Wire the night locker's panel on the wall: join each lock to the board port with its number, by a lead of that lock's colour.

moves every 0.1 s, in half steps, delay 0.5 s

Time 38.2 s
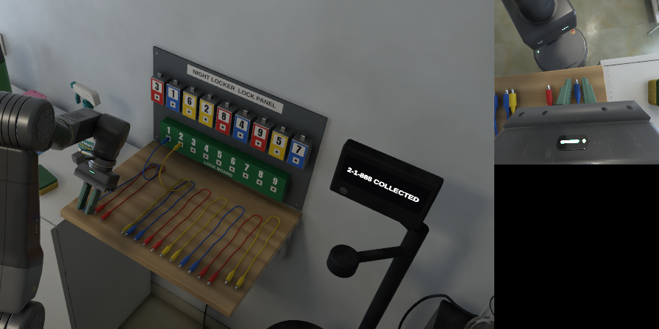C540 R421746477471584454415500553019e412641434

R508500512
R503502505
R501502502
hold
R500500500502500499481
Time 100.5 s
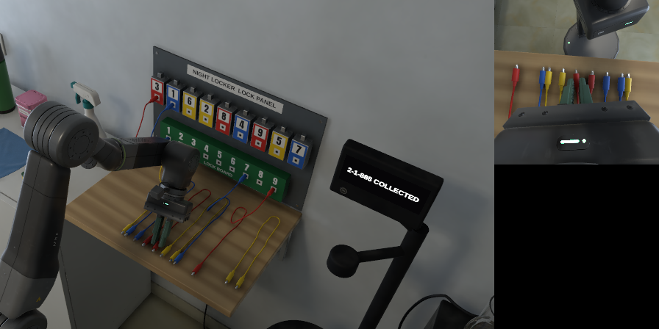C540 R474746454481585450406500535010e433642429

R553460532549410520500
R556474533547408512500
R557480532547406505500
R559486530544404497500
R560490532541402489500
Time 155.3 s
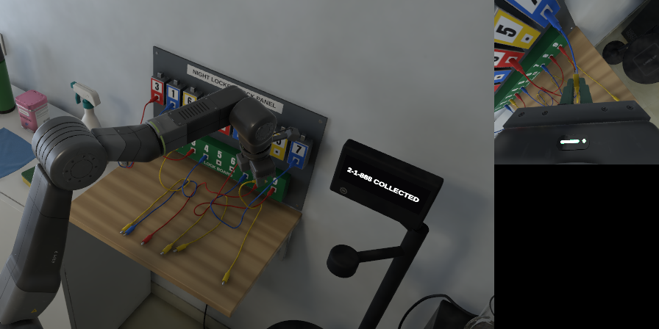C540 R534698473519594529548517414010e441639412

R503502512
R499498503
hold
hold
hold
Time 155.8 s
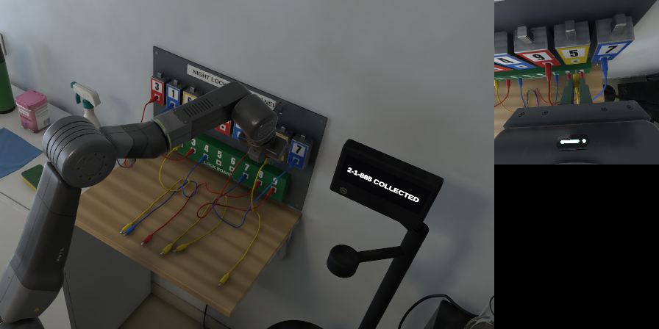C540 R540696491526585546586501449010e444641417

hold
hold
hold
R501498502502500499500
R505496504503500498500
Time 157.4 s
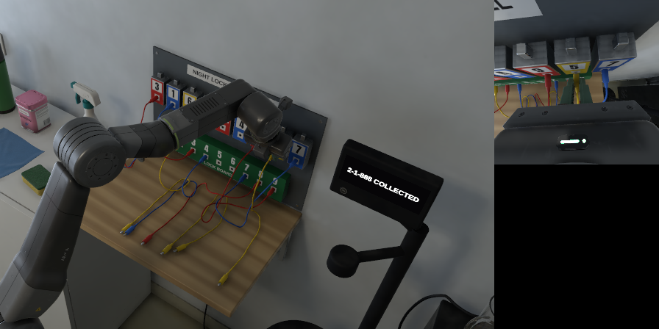C540 R543696495526585546586500450010e448644421

hold
R501498504
R496498498504500495511
hold
R496498498502500499500
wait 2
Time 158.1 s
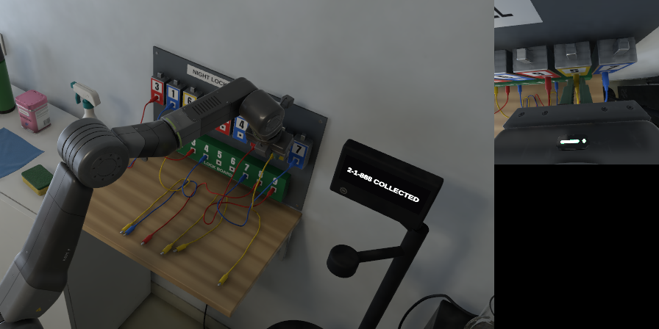C540 R544696496526585546586501450010e449645422

hold
R497494495
R484478484498500501500
R467462469497500502500
R433458451493500507500
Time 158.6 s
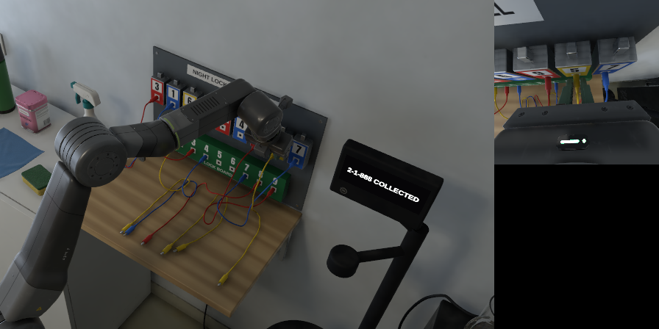C540 R544696496527584547586500450021e448644421

R402466436488498511500
R382480432483498511500
R376496434482500512479
R372512439480500513500
R375518442479500512500
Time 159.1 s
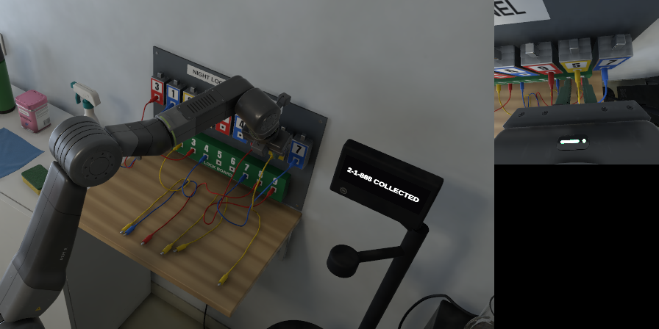C540 R541693493527585546586500450021e445642418

R381522447479500509500
R393520451481500508500
R420516462486500507500
R446512476489500505500
R473508489
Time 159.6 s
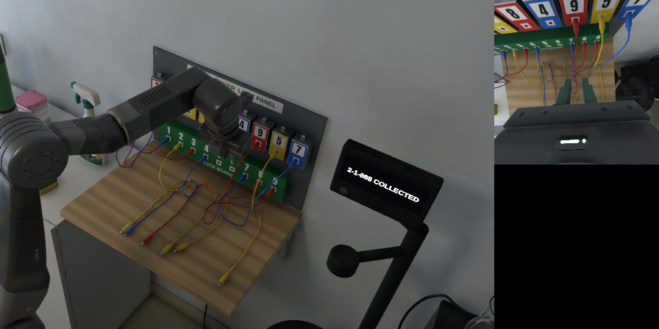C540 R511689476518592534587502450021e425632404

R491502497
hold
hold
hold
hold
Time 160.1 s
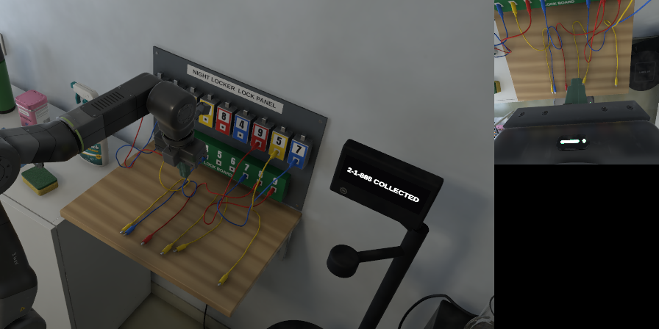C540 R487694465512597520586500450000e411629392

R491504501494478502500
R484510501487452502500
R475516502482428502500
R468520502481412503500
R463524503480406506500
R462528504482404509500
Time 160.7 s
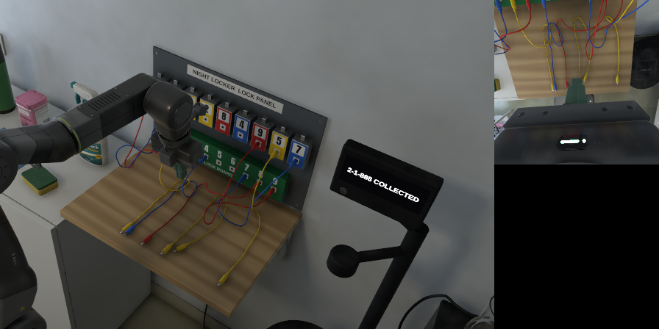C540 R486694465512597519586500450000e411629392

R460528505486402512500
R459528503488402515500
R459530503489402519500
R461532502491404523500
R459532503495404525500
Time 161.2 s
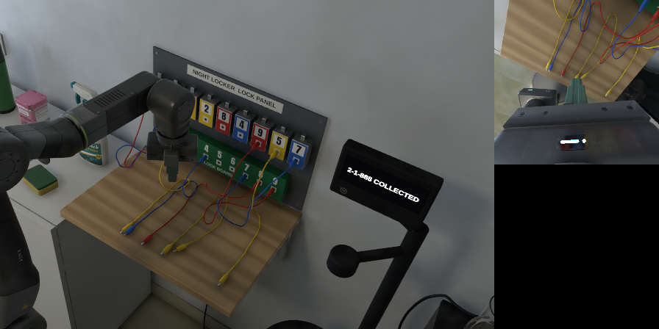C540 R480699466499600507599500513000e414630397

R459534503496404527500
R459536503498406530500
R462540504499408534500
R462544501501408538500
R463550503503410541500
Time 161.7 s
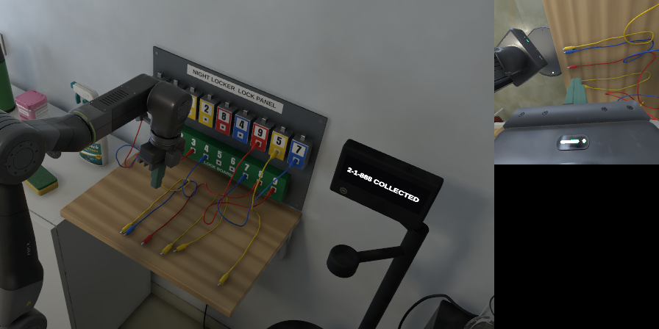C540 R469707467485598489550517585000e418632405

R465556502504416543500
R471562500504426538500
R480556499503452527500
R490544499502478513521
R497526499
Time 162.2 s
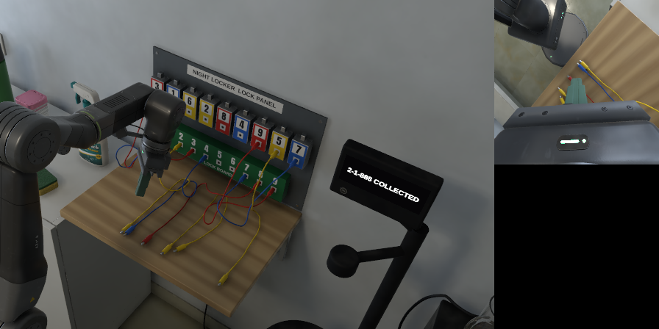C540 R459718468475592470463520591000e421635415

R499512498500498500500
R499504498
hold
hold
hold
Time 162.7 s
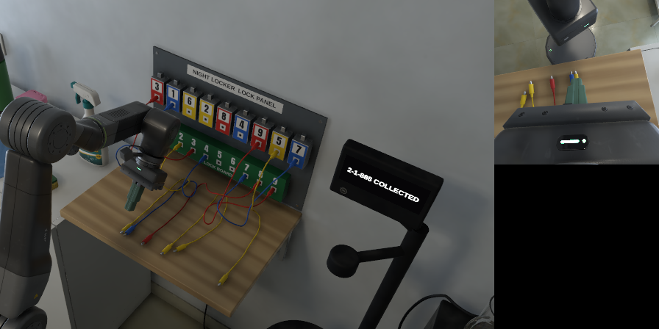C540 R453732469470585457418500558000e424639426

hold
R491508487500502500492
R484516477
R479520473500502500500
R481520475
R482520473500504500500
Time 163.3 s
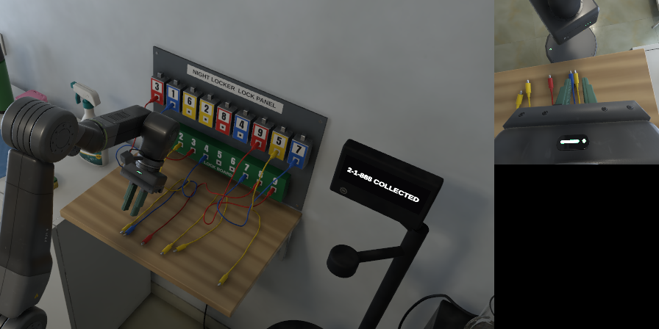C540 R453734469470585456418500557021e424640427

R482520473
R481520472500504500500
R481520475
R488520486
R498518497
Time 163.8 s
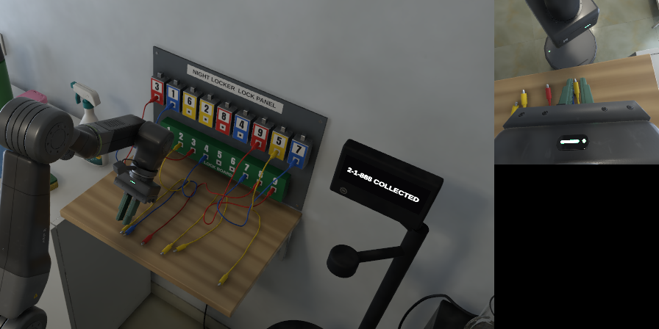C540 R449739463469585457419500558013e423638425

R504512507
R508506512
R509502513
R508498512
R504498507
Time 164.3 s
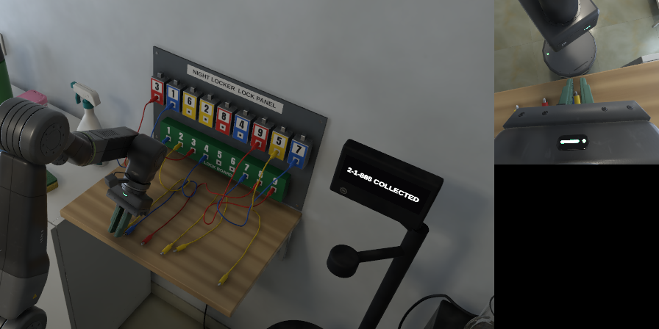C540 R445744458468585457420500560013e422637423

R499500503502500499540
R498500501502500499540
R499500498500500500540
R499498498500500500533
R499498498
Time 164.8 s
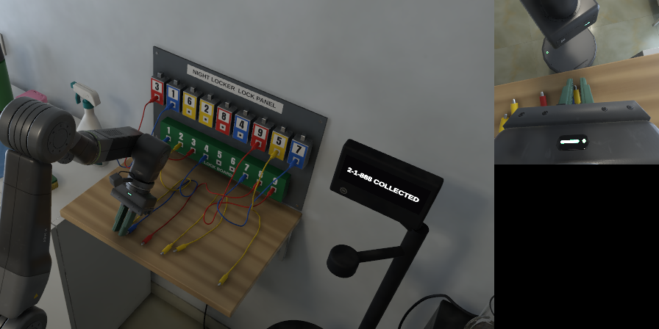C540 R447746461468585457420500560013e423639426

hold
hold
R501500494
R502500492500500500460
hold
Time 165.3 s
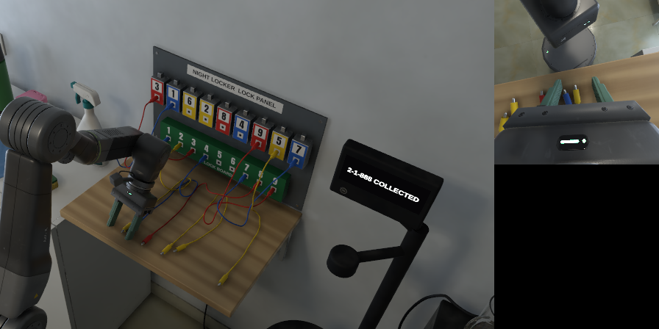C540 R447746461468585458420500560058e423639426

hold
R499498498
hold
hold
R500500500
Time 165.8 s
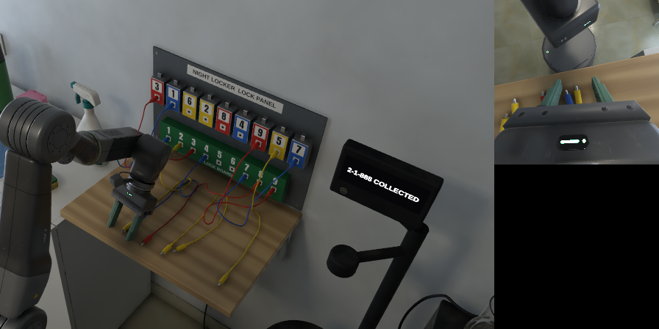C540 R448746460468585458420500560058e423639426

R506500508
R512500518
R515500526
R515500526
R512502518
R507504510
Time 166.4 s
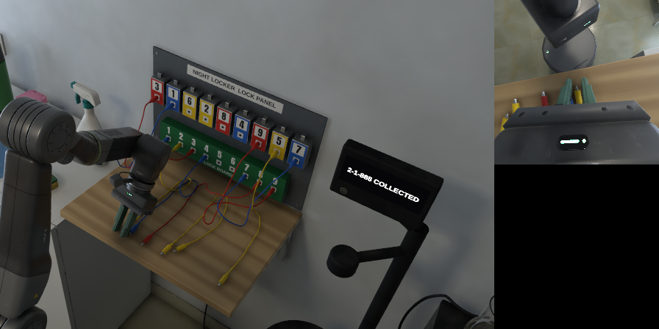C540 R448746461468585458420500560018e424639427

R503504505503500501482
hold
hold
R500504500500500500500
hold
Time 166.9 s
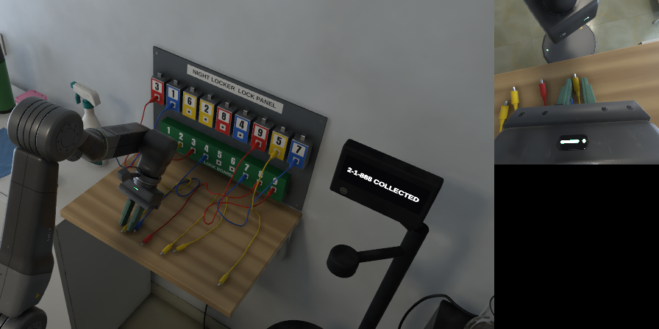C540 R451746466468585457420501560018e426641430

hold
hold
hold
R504468507500510493500
R512432514502522484500
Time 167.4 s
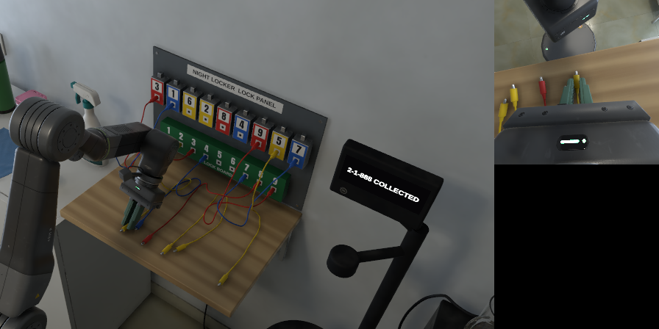C540 R452746467468585457420500560010e426642431

R520404523503548469500
R527400533503574455500
R531410539504588452500
R533424543509594456500
R534436544512596461500
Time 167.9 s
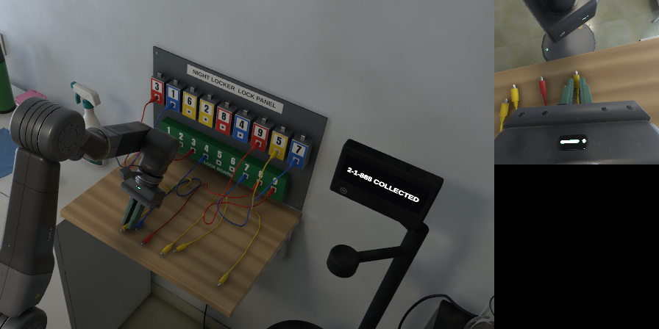C540 R452744467468585458422502562010e426641430

R534440544515598466500
R534446544519600471500
R536452546522600476500
R537454548527600482500
R538458549532600486500
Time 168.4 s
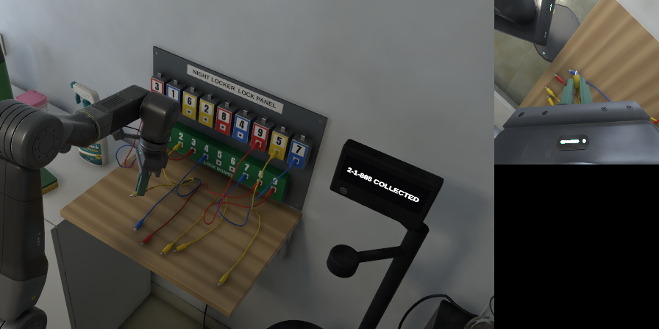C540 R460720477481596479480517596010e420635417

R539460551536598493500
R540462553538596499500
R543466558541596504500
R545470564544594509500
R549476570548590514500
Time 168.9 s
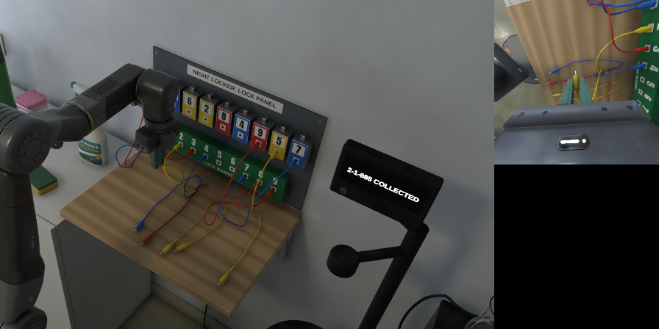C540 R470706489500600506567496574010e418633411

R552484574546580515500
R542496563532552512500
R528504546516522506500
R515506526506506501500
R507502510502502499500
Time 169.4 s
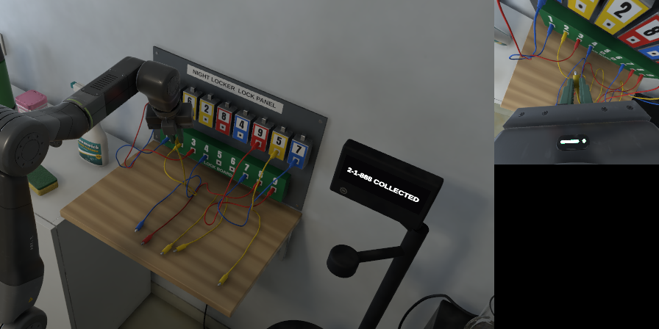C540 R481697505518593533598485490010e417633410

R501500502
hold
hold
hold
hold
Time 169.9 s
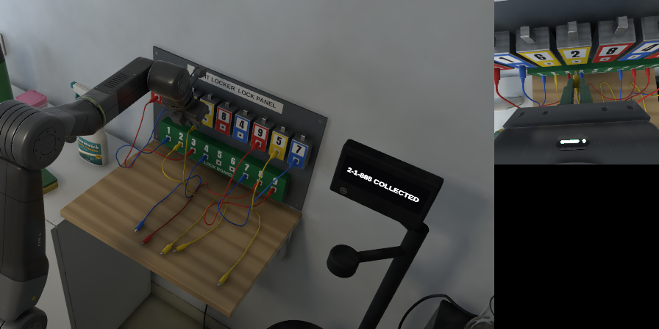C540 R491696519526585546587500450010e422635418

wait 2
R503496505503500498500
R508496509507500496500
R509498511507500496500
R506498508
R505498511
R505498511
R508500512
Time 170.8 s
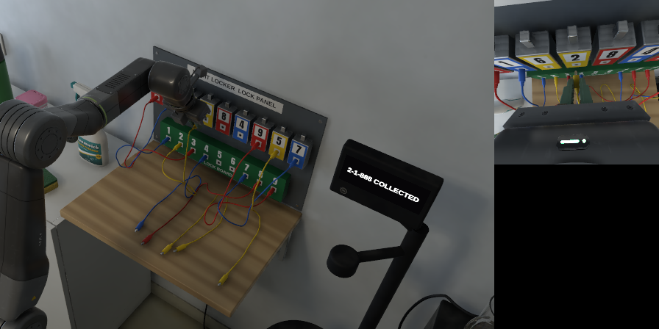C540 R492696521527584547587500450010e422636418

R508498516
R508498516
R508498516
R508500516
hold
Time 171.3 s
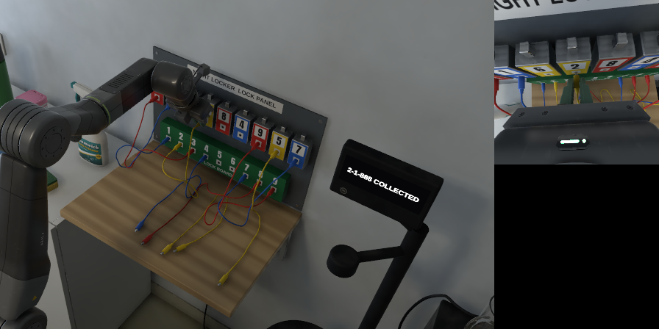C540 R494696524528583548587500450010e423637420

hold
hold
R501498504
R498500497504500499511
hold
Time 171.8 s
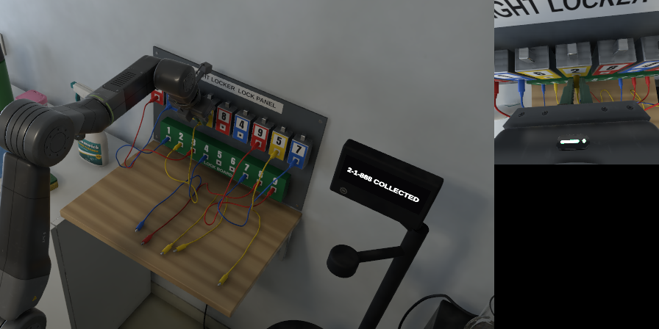C540 R495696525528583548587500450010e424638423

R498498497
hold
R496494493
R489478476497500499500
R478458452494500502500
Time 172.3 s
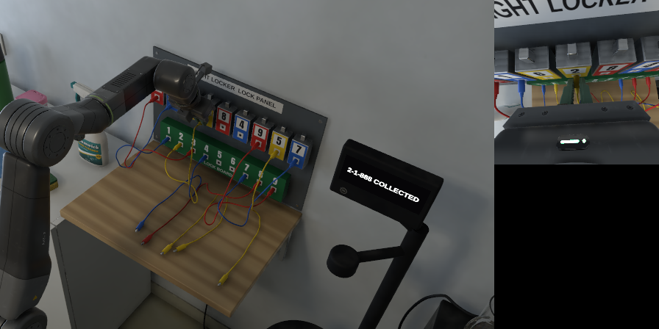C540 R495696525528583549587500450010e424637422

R467456411487502506500
R460470375481502511479
R457492356476500514500
R458510355474500515500
R462522360474500515500
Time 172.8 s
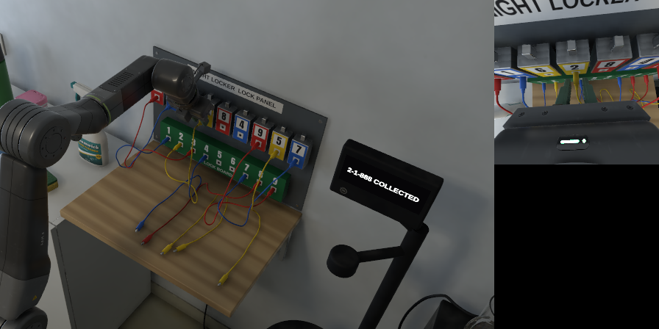C540 R493693522528583548587500450021e423636420

R467526371474500515500
R475522401480500513500
R483516435487500509500
R491510468492500506500
hold
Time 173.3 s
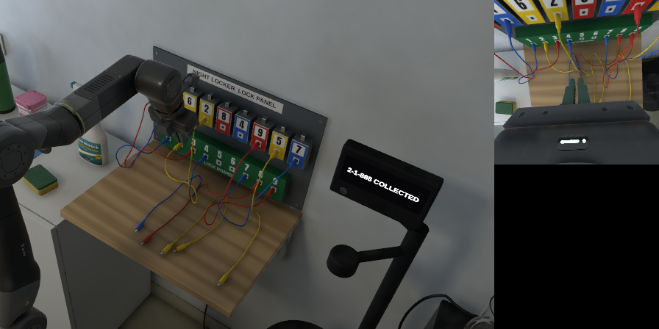C540 R483690488519593532586499449000e414631400

hold
hold
hold
hold
hold
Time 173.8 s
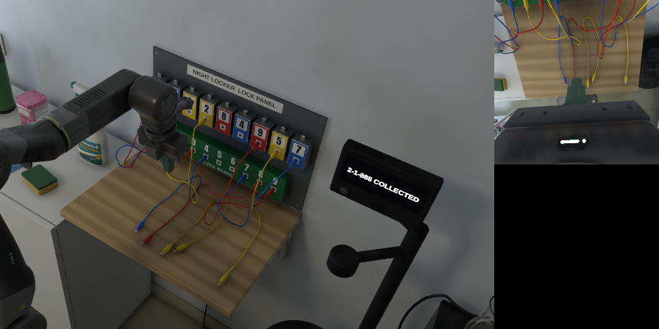C540 R478694469511597520586500449000e409629390

hold
R500500500
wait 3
R501504494493478500500
R505508489485454503500
R510514486479430504500
R513520484477414508500
R514524481480408513500
R516524480482406517500
